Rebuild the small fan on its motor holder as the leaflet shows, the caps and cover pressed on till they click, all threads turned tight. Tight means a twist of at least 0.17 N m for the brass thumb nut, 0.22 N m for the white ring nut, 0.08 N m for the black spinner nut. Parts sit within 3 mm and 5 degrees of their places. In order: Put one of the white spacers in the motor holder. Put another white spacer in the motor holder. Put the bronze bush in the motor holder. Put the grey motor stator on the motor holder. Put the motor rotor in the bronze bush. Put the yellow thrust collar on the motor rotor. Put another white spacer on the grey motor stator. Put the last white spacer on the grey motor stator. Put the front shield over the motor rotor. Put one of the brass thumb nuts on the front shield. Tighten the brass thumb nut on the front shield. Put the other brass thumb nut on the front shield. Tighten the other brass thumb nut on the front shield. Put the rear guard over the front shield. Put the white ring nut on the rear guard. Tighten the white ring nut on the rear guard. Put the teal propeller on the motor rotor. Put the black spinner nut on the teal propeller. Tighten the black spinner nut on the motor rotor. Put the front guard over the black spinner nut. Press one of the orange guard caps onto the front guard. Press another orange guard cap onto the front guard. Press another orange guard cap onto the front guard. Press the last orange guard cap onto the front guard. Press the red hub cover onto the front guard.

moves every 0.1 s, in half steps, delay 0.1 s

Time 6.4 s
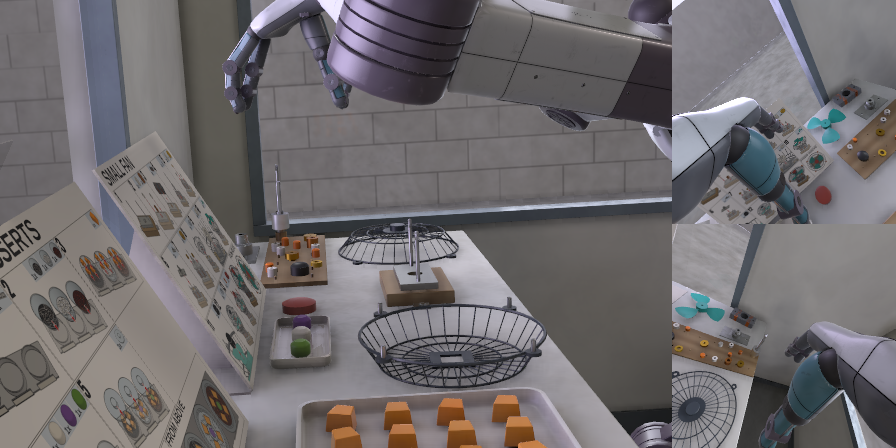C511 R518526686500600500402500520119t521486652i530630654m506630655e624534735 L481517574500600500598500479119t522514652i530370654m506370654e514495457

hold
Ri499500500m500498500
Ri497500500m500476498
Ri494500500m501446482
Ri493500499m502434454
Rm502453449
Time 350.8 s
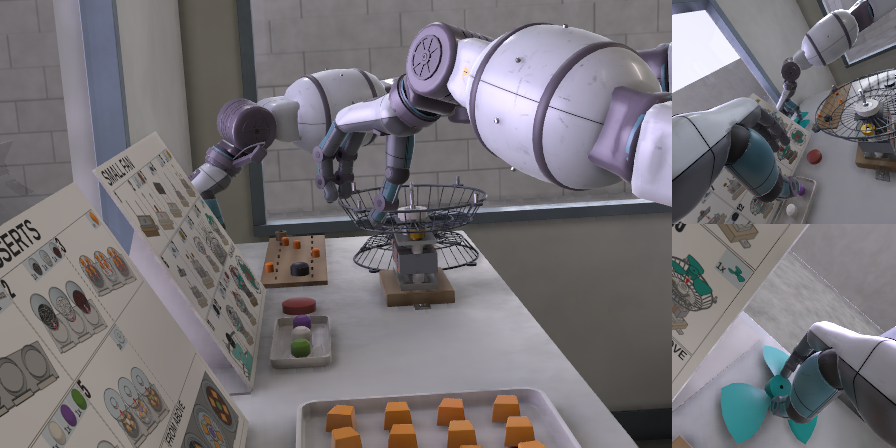C511 R433584613500600500404500472020t522528653i523582655m509554586e562523669 L503549536476594525564534431054t522479653i534405655m509405655e591530409

R500456500t501508499i501492498m500500496e500474500
R500476500m500500496
Rm500501497
Rm500501498
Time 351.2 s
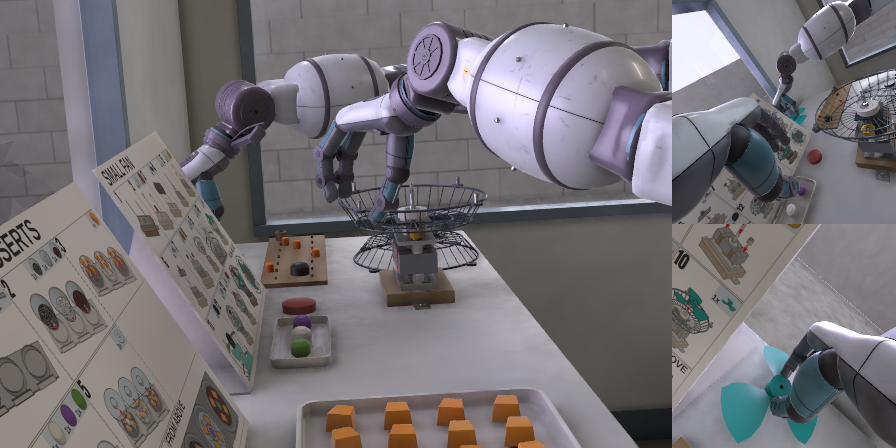C511 R433577613500600501404500472021t522527653i523582655m509554581e562519669 L504549536476594525564534431054t522479653i534405655m509405655e591530409

hold
hold
hold
R500498500
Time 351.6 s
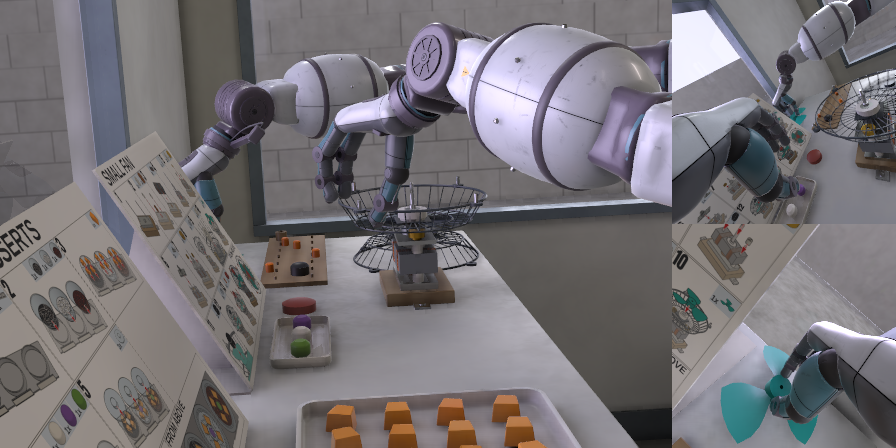C511 R433578613500600501404500472021t522527654i523582655m509555579e562519669 L504549536476594525564534431054t522479653i534405655m509405655e591530409

R500498498
hold
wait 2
R500470500
R500438500
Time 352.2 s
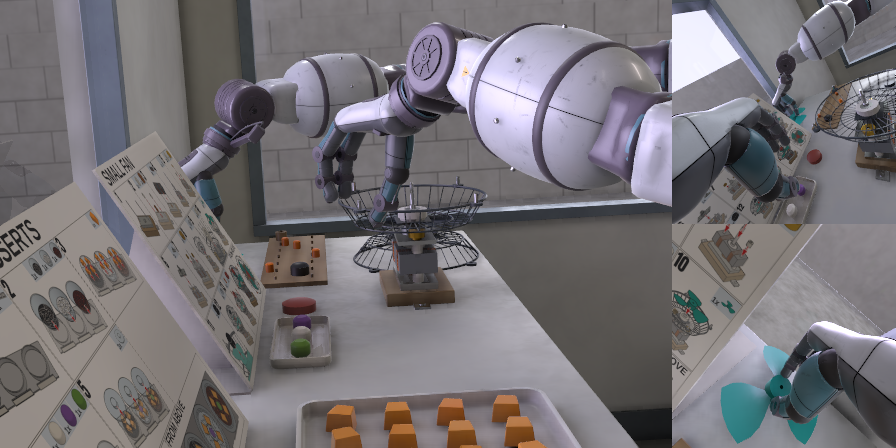C511 R433577613500600501404500472021t522527654i523582655m509555579e562519669 L504549536476594525564534431054t522479653i534405655m509405655e591530409

R500410500t500510498i501491498m500501499
R502410500t501509498e499456496
R500404500e497450492
R500404500e496454490
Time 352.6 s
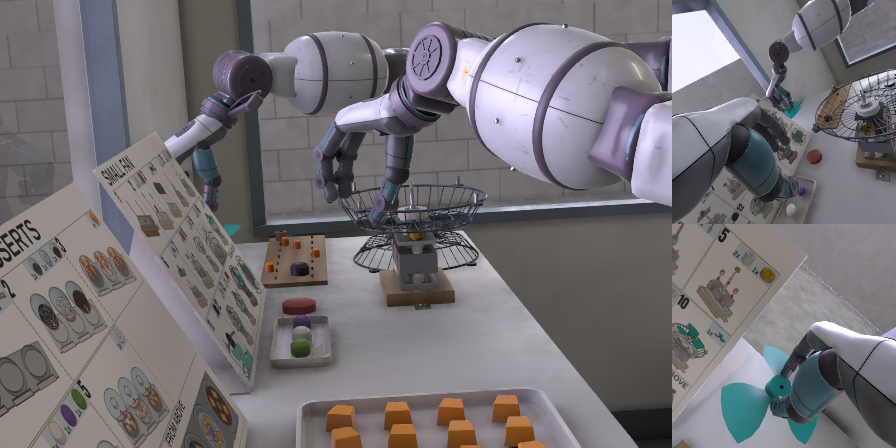C511 R433560613500600500404500472021t522527653i523582655m509556578e562510668 L504549536476594525564534431054t522479653i534405655m509405655e591530409

R500404498t500509499e498456488
R500404498e495456485
R500404500e497450482
R500406502
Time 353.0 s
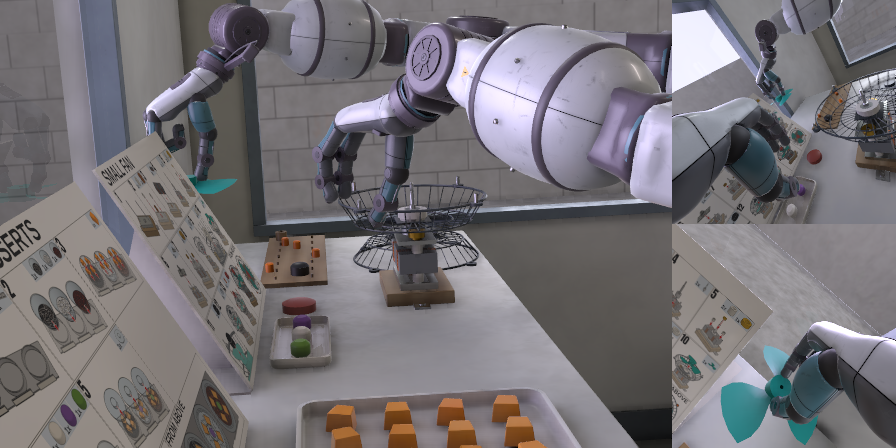C511 R433544613500600500404500472022t522527653i523582655m509556578e562504666 L503549536476594525564534431054t522479653i534405655m509405655e591531409

R500402500
R504406497
R511406494
R529416489e513452502
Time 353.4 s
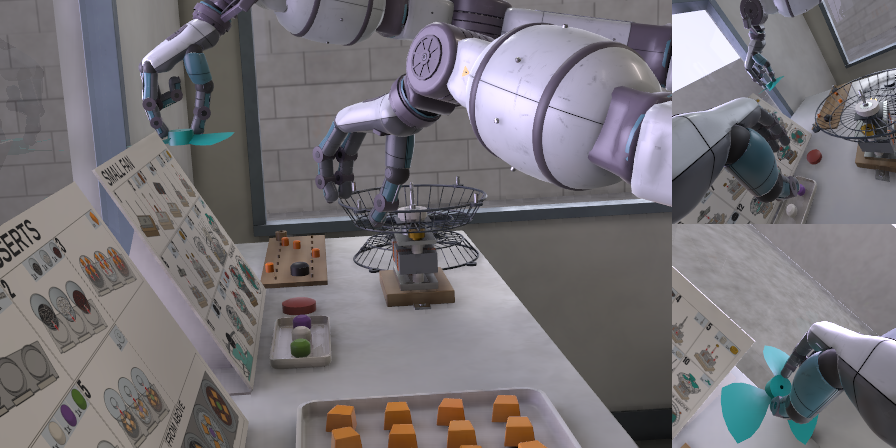C511 R434522612500600500404500472022t521527654i523582655m509556578e561493662 L504549536476594525564534431054t522479653i534405655m509405655e591530409

R559450480
R587486473
R600518470t501511498i501490498
R602530468500502500500t501513497i502488497e547504575
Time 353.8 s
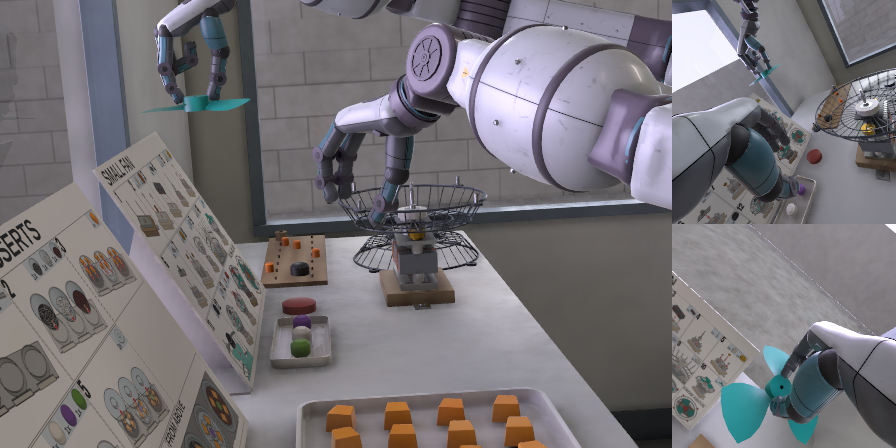C511 R447514608499600501404500472022t521527654i523582655m509556578e569489673 L504549536476594525564534431054t522479653i534405655m509405655e591531409

R603538464t501514497i502486496e546504567
R603538462t501516497i502484496e543510560
R603540464t501517496i502483495e537512550
R604540466t502518496i503482495e536512546
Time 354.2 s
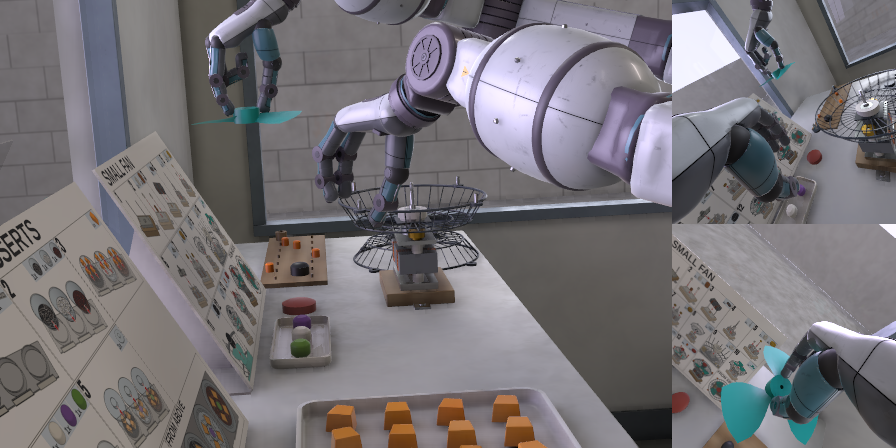C511 R467521601498600502404499473021t522528653i523582655m509556578e577491686 L504549536476594525564534431054t522479653i534405655m509405655e591531409

R604538466e536508543
R603538464498500498500t501518496e533506537
R603538464498502498500
R603538464
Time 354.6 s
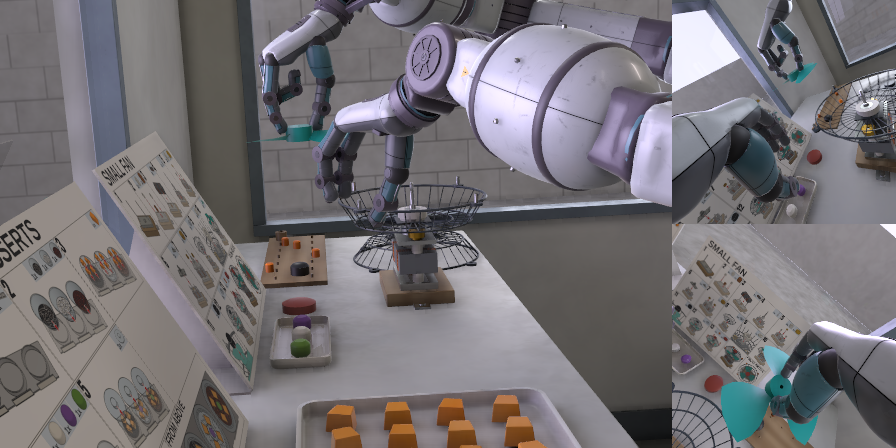C511 R488528595498600501404498473020t522528653i523582655m509556578e584492694 L504549536476594525564534431054t522479653i534405655m509405655e591530409

R603538464
R603538464e520504519
R601538464500500498500e517504517
R598534467e514498512
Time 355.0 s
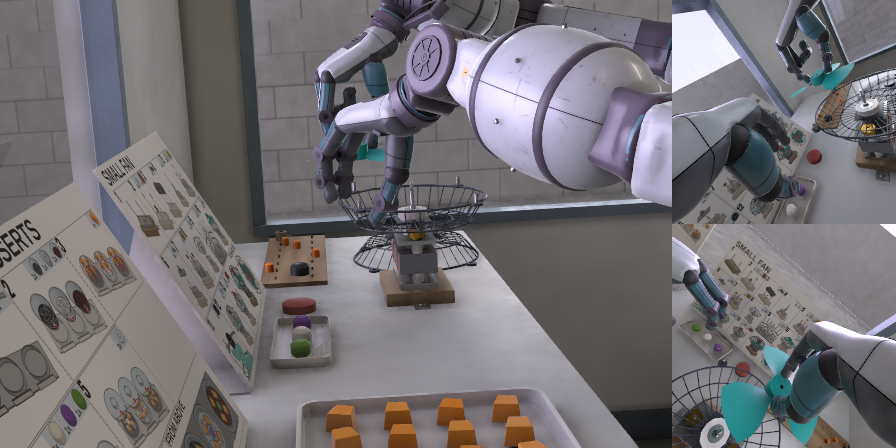C511 R508536588498600501403498474020t522528653i523582655m509556578e588494698 L503549536476594525564534431054t522479653i534405655m509405655e591530409

R582530472
R559522480
R532512488
hold
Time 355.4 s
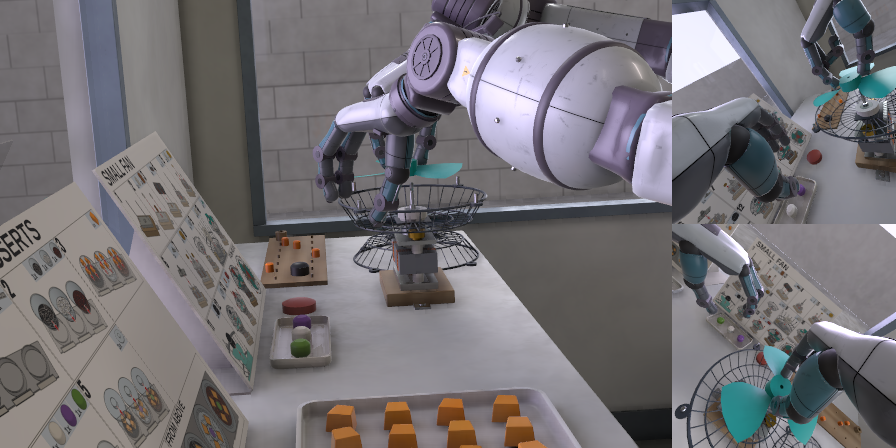C511 R523541584498600501403498474020t522528653i523582655m509556578e590494699 L504549536476594525564534431054t522479653i534405655m509405655e591530409

Rt501516497i502484496
Rt501510498i502489497
Rt500508499i501491498
R500502500
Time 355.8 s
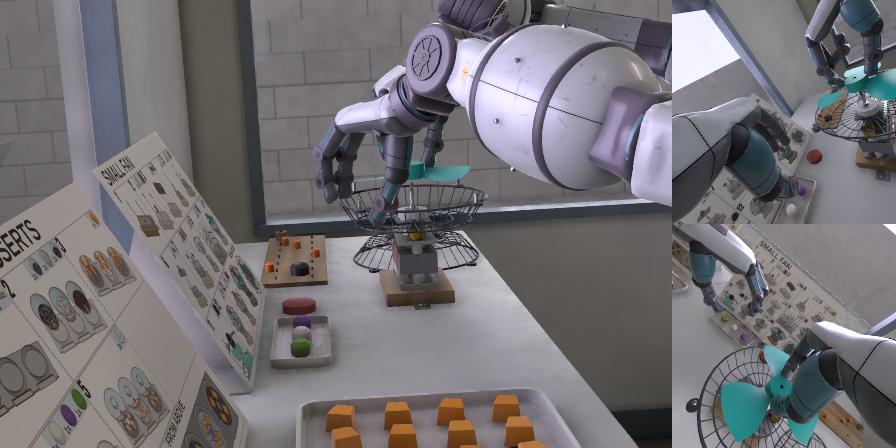C511 R524541583499600501403499474021t522528653i523582655m509556578e590494699 L504549536476594525564534431054t522479653i534405655m509405655e591530409

R500506498
R500510498500500502500i501492498
R500510498
R502510500
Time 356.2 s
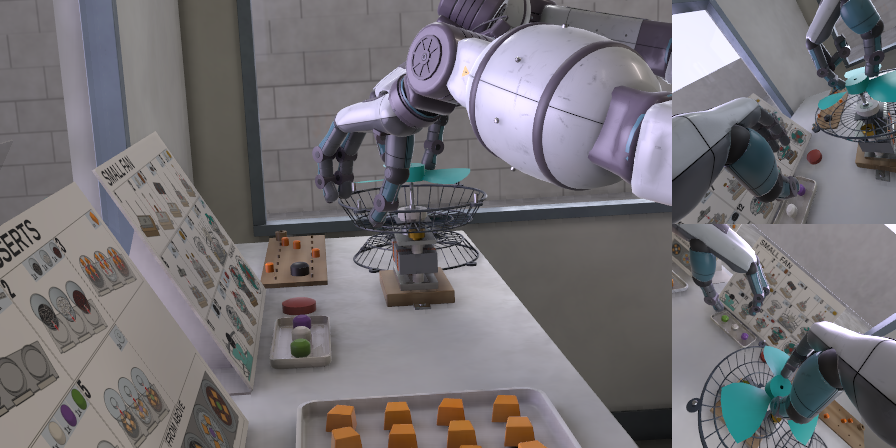C511 R524543583498600501403498474022t521527653i523582655m509556578e589495699 L504549536476594525564534431054t522479653i534405655m509405655e591530409

R502510500
R500508500
R500504500
hold
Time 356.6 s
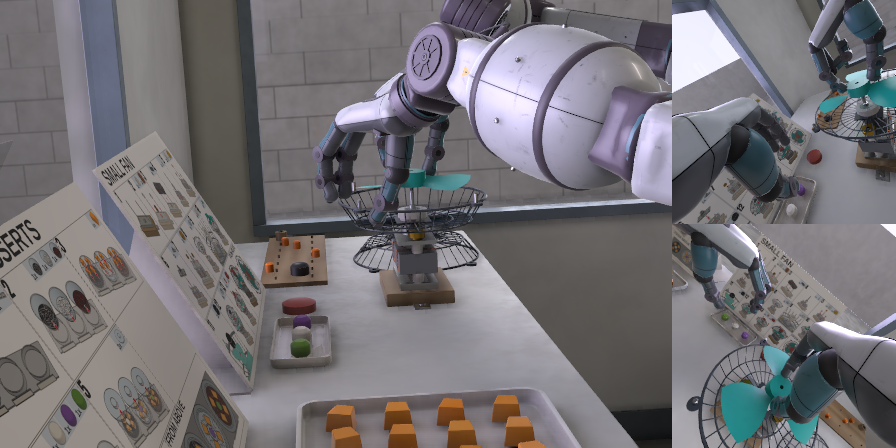C511 R524544583498600501403498474022t521527653i523582655m509556578e589496699 L504549536476594525564534431054t522479653i534405655m509405655e591530409

hold
hold
R500518500
R500536500498500498500
R500540500t501510498i501491498e501514504
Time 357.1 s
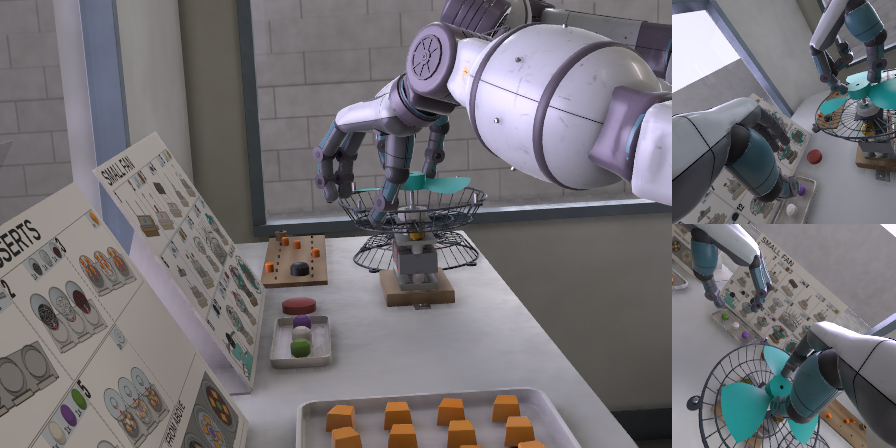C511 R524548583498600500403498474022t521527653i523582655m509556578e589498700 L504549536476594525564534431054t522479653i534405655m509405655e591530409

R498528500t501509498
R500512500t501510498
Rt501509499
R500500500
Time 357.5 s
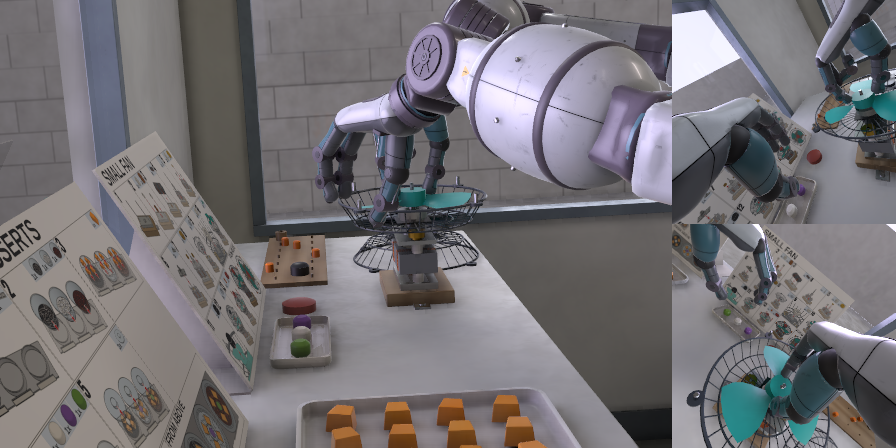C511 R524551583499600500403499474021t521527653i523582655m509556578e589499700 L504549536476594525564534431054t522479653i534405655m509405655e592530409

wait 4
R500502500
hold
hold
Rt500504499i500496499
Rt500499500i500499500
Ri500501500
hold
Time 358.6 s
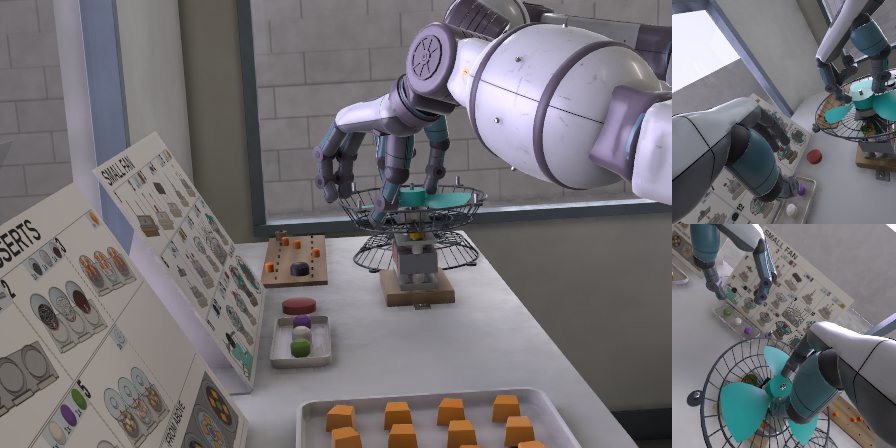C511 R524551583499600500403499474023t521526654i523583655m509556578e589499700 L504549536476594525564534431054t522479653i534405655m509405655e592530409

Rt500499500i500501500
R500502500i500501500
Rt500495500i499505500m500500501
Rt500494500i498511500m500499506
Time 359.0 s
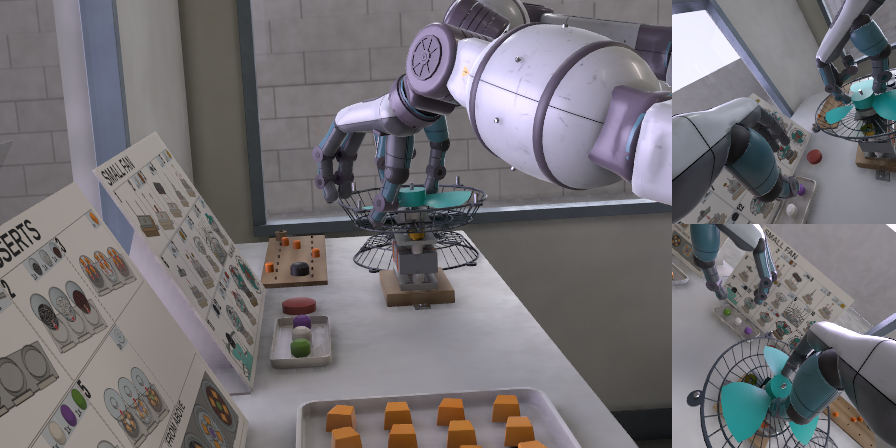C511 R524552583499600500403498474026t521524654i522585655m509556578e589499700 L504549536476594525564534431054t522479653i534405655m509405655e592530409

Rt500496500i498512499m500500507
Rt500500499i499506500m500500507
Rt500502500i500500499m500500507
Ri500498500m500499506
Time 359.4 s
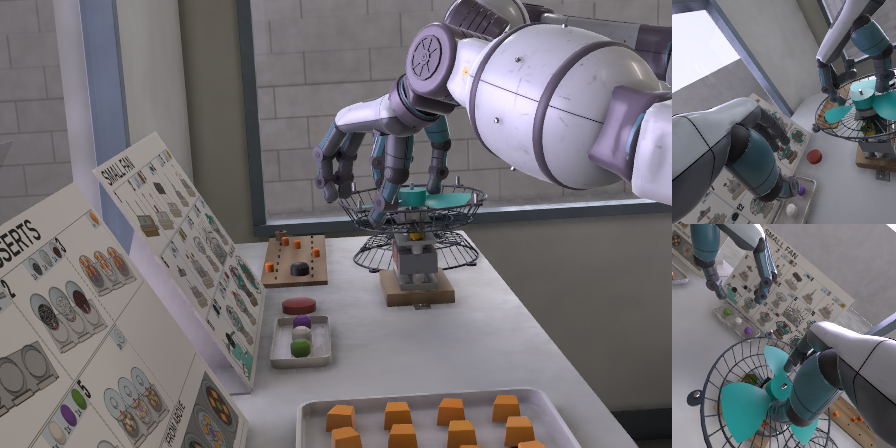C511 R524552583499600500403499474033t521521653i521595655m509555588e589499700 L504549536476594525564534431054t522479653i534405655m509405655e592530409

Ri500498500m500499505
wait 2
Rm500500501
hold
R500496500t500502500i500498500
R500472500t500505500i500495500
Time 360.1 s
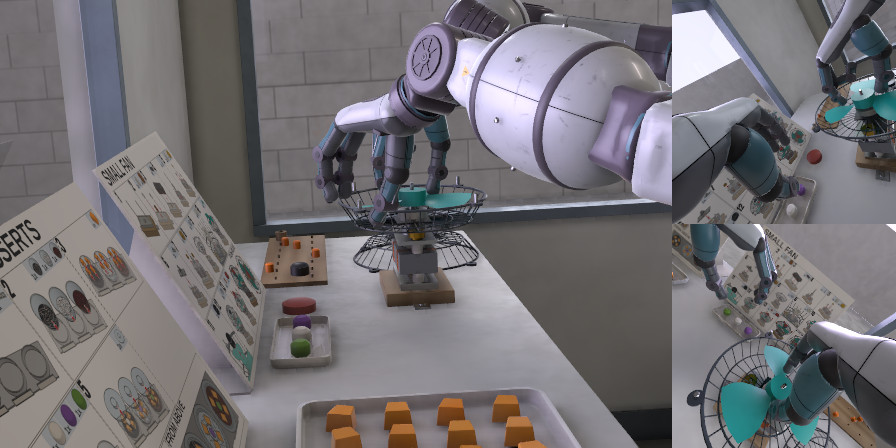C511 R524552583499600500403499474031t521522654i521593655m509554593e589499700 L504549536476594525564534431054t522479653i534405655m509405655e592530409

R494448503t500502500i500498500
R469448520500504500500t501508499i501493499m500500498
R442468538502508498500t500502500i500498500m499500500e504488501
R418484555502510498500t500505499i501495499m500500499e505498505
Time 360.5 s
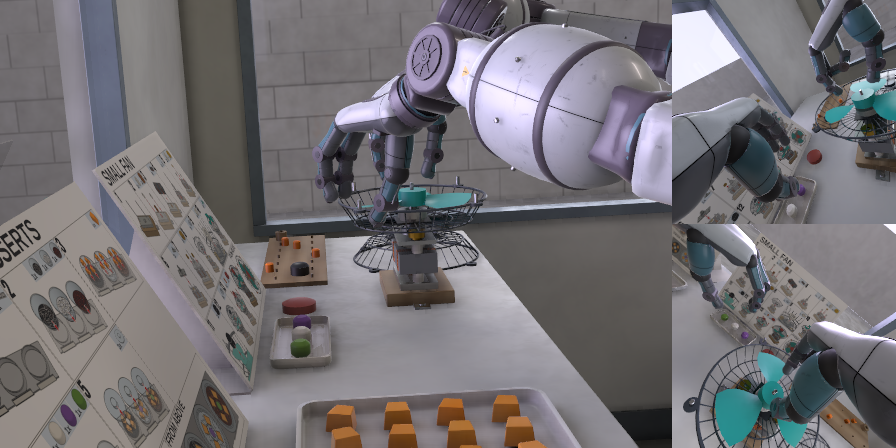C511 R520543585499600500403499476023t522528653i522588654m509554592e590496700 L504549536476594525564534431054t522479653i534405655m509405655e592530409

R409490560500510500500t500499500i500501500m500500501e502502502
R407492561500510500500t500499500e500504502
R409492560500510500500e495502497
R409492560500510500500e490500492
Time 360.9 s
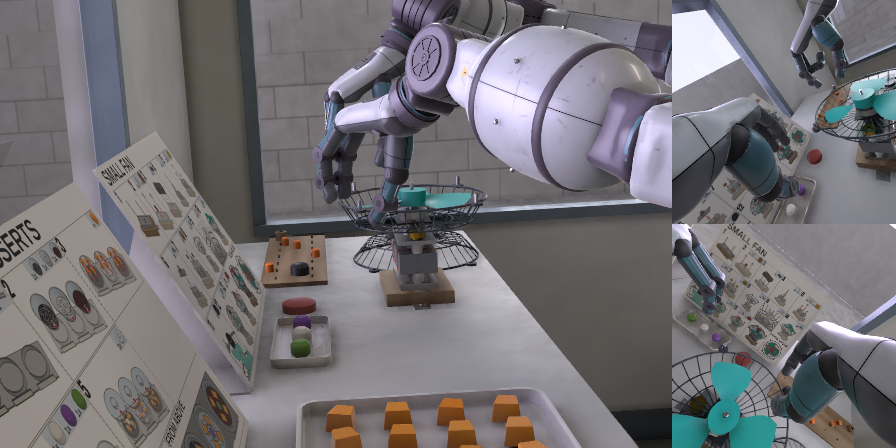C511 R503541596500600500402500482022t522528653i522588654m509554592e589497700 L504549536476594525564534431054t522479653i534405655m509405655e591531409

R411496560500512502500
R418514557500510502500
R427532549500510502500
R445554536
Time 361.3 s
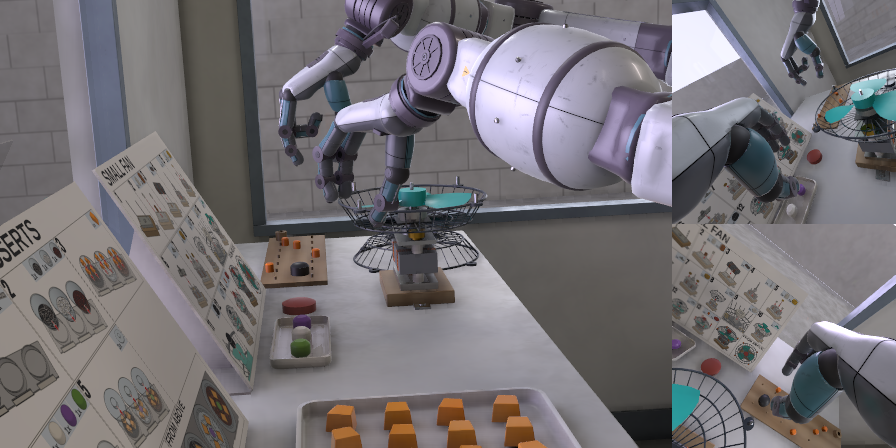C511 R485542608501600500401501489023t522528653i522588654m509554593e587499698 L504549536476594525564534431054t522479653i534405655m509405655e591530409

R465568522502504502500e494524499
R486576511e496524501
R496574503e498524502
R502576500
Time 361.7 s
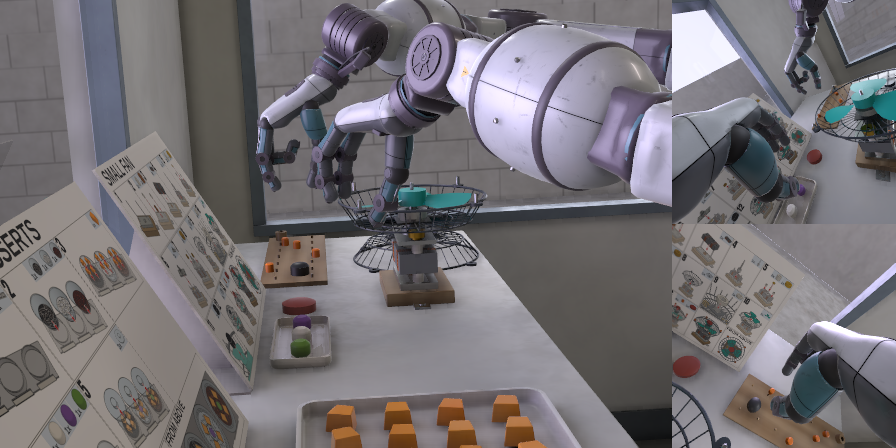C511 R479553612501600500400501491023t522528653i522588654m509554593e586502698 L503549536476594525564534431054t522479653i534405655m509405655e591530409

R500574500
R500576502
R500574500e501530504
R502566500e498526500
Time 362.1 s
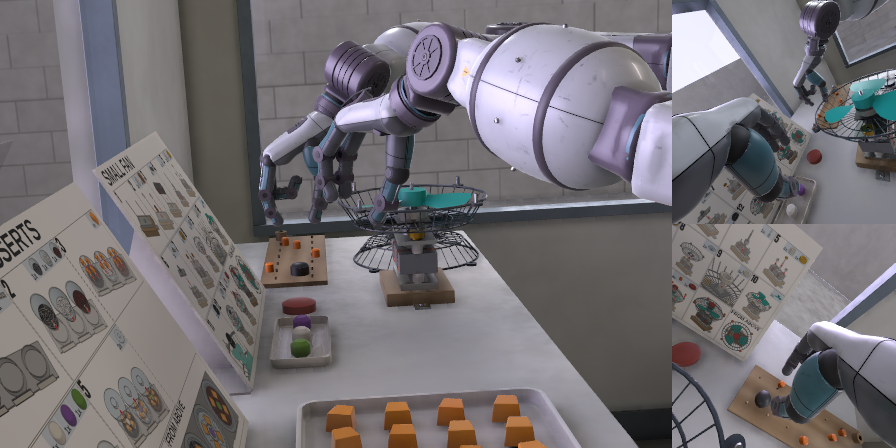C511 R479570612500600501400500492023t522528653i522588654m509554593e585511698 L504549536476594525564534431054t522479653i534405655m509405655e591530409

R502556500e500520502
R500532500
hold
hold
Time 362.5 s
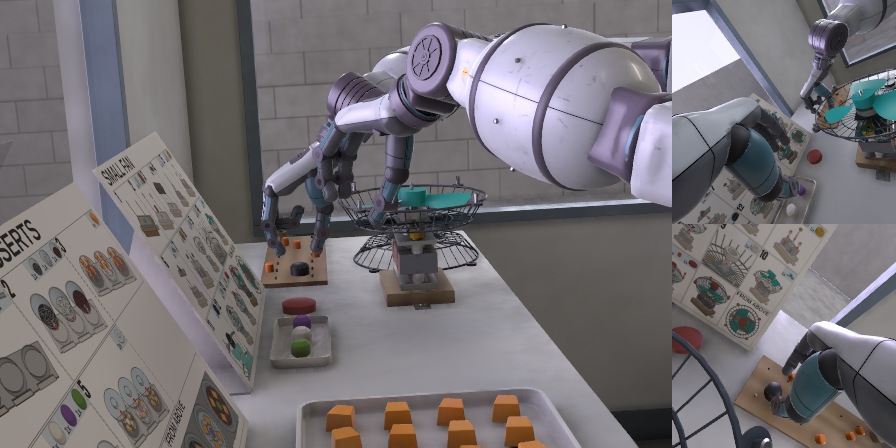C511 R479579612500600500400500492023t522528653i522588654m509554593e585513698 L504549536476594525564534431054t522479653i534405655m509405655e591530409

hold
hold
R500516500
R500530500
R502538500
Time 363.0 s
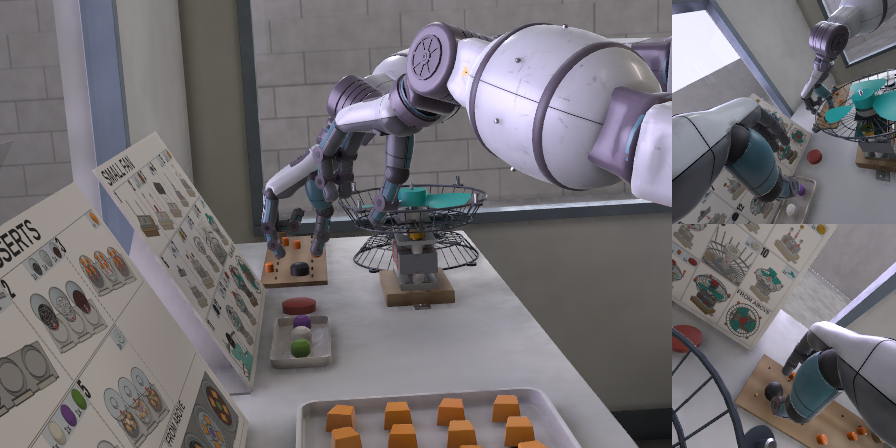C511 R479582612500600501400500492023t522528653i522588654m509554593e585515698 L504549536476594525564534431054t522479653i534405655m509405655e591530409

R500530500
R500518500
R500508500
hold
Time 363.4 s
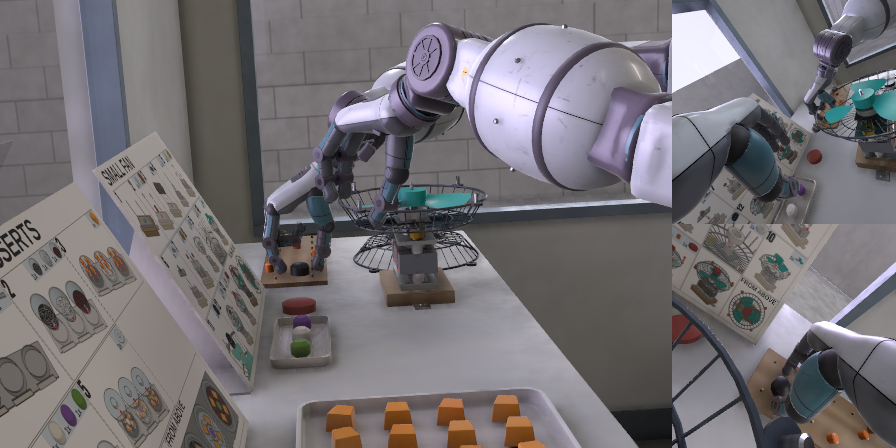C511 R479586612500600500400500492023t522528653i522588654m509554593e585517698 L504549536476594525564534431054t522479653i534405655m509405655e591530409

hold
Rt500503500i500499500
Rt500505500i500497500
hold
Rt500504500i500497500
Rt499504500i500497500
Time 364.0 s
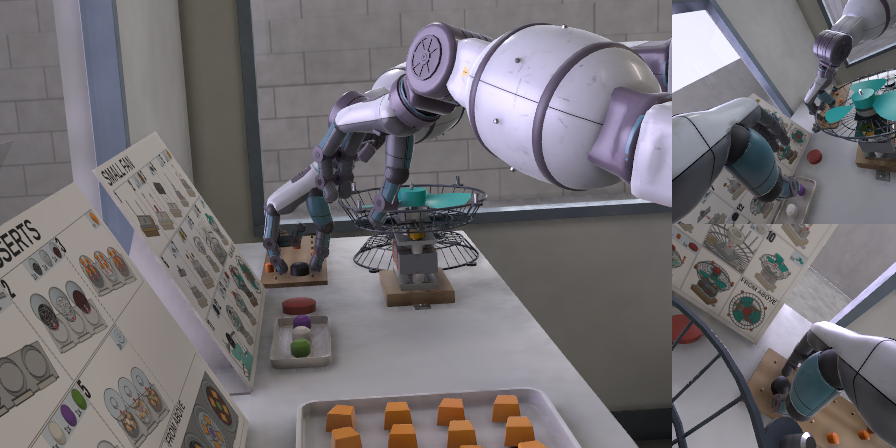C511 R479586612500600500400500492017t522533653i523586654m509554593e585517698 L504549536476594525564534431054t522479653i534405655m509405655e591530409

hold
Rt499503500i500497500
Rt500501500i500499500
Rt501506498i501494499m500500498
